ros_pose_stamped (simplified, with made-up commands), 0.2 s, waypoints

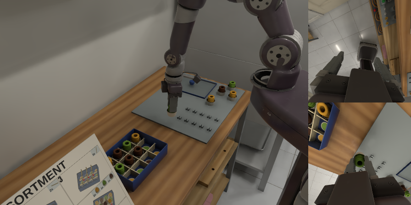R 263 -452 116, 0 -1 -100, -28 -96 1, 30. L 425 231 267, 0 0 -100, 0 -100 0, 94. Base. Camera 682 311 727, -34 -75 -56, -91 40 0
right_pose: {position: {x: 0.2627, y: -0.4525, z: 0.1164}, orientation: {x: 0.990, y: -0.143, z: 0.001, w: 0.007}}
right_gripper: {position: 0.0297}
left_pose: {position: {x: 0.4250, y: 0.2311, z: 0.2673}, orientation: {x: -1.000, y: 0.000, z: 0.001, w: 0.001}}
left_gripper: {position: 0.0940}
base: {forward: 0.0000, left: 0.0000, turn_left: 0.000}

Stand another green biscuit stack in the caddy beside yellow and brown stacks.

right_pose: {position: {x: 0.3155, y: -0.4261, z: 0.1183}, orientation: {x: 0.998, y: -0.056, z: 0.002, w: 0.003}}
right_gripper: {position: 0.0240}
left_pose: {position: {x: 0.4262, y: 0.2308, z: 0.2669}, orientation: {x: -1.000, y: 0.000, z: 0.001, w: 0.001}}
base: {forward: 0.0002, left: 0.0000, turn_left: 0.000}
